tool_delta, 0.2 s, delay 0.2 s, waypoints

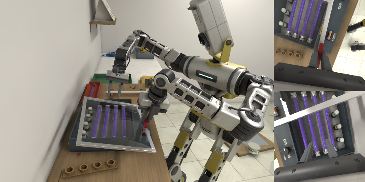R -106 441 901, -19 94 -30, -97 -22 -7, 38. L 46 437 668, -27 94 20, 96 24 16, 12. Base. Camera 569, 1 42 91, 100 -3 0

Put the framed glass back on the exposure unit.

R415467444502501501508 L595481530498500504488 B500500500
